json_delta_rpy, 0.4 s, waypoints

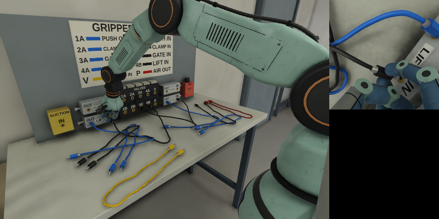R 694 118 55, 35 0 -94, 94 0 35, 19, tips 0 27 99, 12 3 142, -12 4 142. Base. Camera -57 398 413, 72 -59 -37, -63 -77 -1

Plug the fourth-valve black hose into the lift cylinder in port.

{"arm": {"position": {"x": -15.3, "y": 17.2, "z": -8.3}, "rotation": {"roll": 0.1, "pitch": 7.9, "yaw": 0.0}, "grip": 0.03, "thumb": {"thumb_x": 0.0, "thumb_y": 0.5, "thumb_z": 0.6}, "index": {"index_x": -13.1, "index_y": -1.6, "index_z": -6.7}, "middle": {"middle_x": 12.3, "middle_y": -1.4, "middle_z": -6.4}}, "base": {"forward": -0.1, "left": 0.0, "turn_left": 0.0}}
